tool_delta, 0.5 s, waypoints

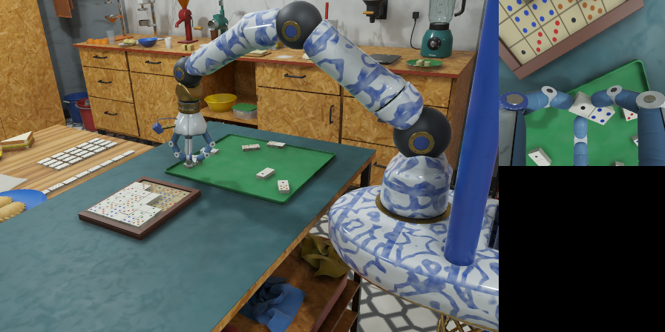R -183 487 1091, -7 100 1, -2 -1 100, 28, tips 0 -21 131, 20 10 132, -21 10 132. Base. Camera 546, -2 42 91, 100 5 0

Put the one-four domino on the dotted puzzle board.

R563371505501505550485t500499500i495499498m504499498 B500500500
